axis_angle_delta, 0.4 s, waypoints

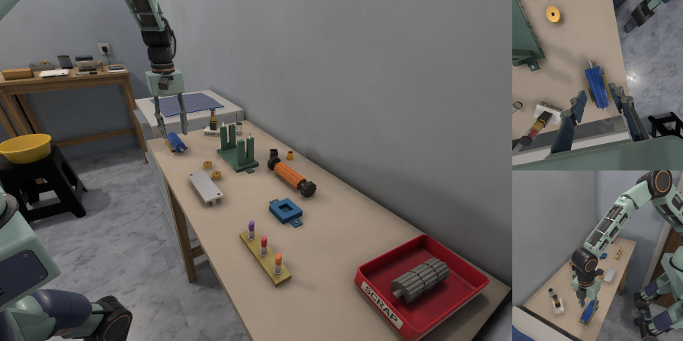R 531 224 67, 0 0 -100, -93 37 0, 53. Base. Camera 94 -440 388, 68 50 -54, 60 -80 1

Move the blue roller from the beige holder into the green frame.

position: 0.0 0.0 -3.2; rotation: 0.39 -0.18 -0.90 0.1
base: 0.0 0.0 0.0
